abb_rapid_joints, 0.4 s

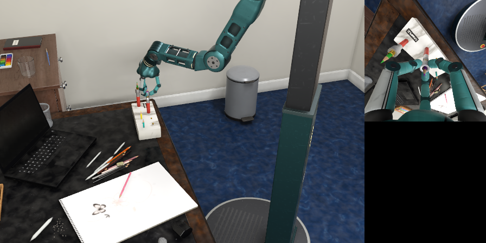R joints 2 19 75 -22 -58 -139, 560 -46 155, 7 5 -100, -81 59 -2, 15, tips 0 -17 150, 13 8 150, -14 8 149. Torso joints 828. Base. Camera -239 1485 1145, 32 -77 -56, -93 -37 -1
MoveAbsJ [2.3,19.0,74.8,-21.8,-57.8,-139.1], vmax, fine, tool0;
g_MoveTo 15.2;
Set_thumb [0.0,-16.7,149.9];
Set_index [13.3,7.7,149.5];
Set_middle [-13.7,7.9,149.0];
Set_torso [827.6];
Set_base [0.0,0.0,0.0];

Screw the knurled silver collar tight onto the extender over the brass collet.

MoveAbsJ [2.2,19.2,73.4,-22.2,-56.7,-138.5], vmax, fine, tool0;
g_MoveTo 0.4;
Set_thumb [0.0,0.7,140.1];
Set_index [-9.4,-5.6,134.0];
Set_middle [7.3,-4.1,135.8];
